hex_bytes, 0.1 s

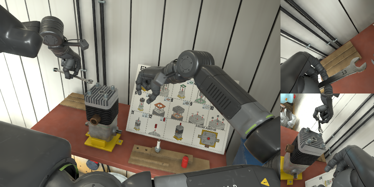R 32 361 579, -18 96 19, -66 -26 71, 16, tips 15 25 124, 15 69 125, 7 43 74, -10 41 66, -21 40 59. L -250 393 740, -10 99 -9, -21 -11 -97, 2, tips 18 -34 106, 19 -57 107, 7 -45 62, -10 -42 56, -22 -41 51. Base. Camera 633, 3 52 85, 100 -5 0

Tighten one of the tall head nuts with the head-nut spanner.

800800800800800800D4E8008008008008008008008008008008008008008008008448317C07F77DA880FFF800800800800800800800800800800800800800800800800800800
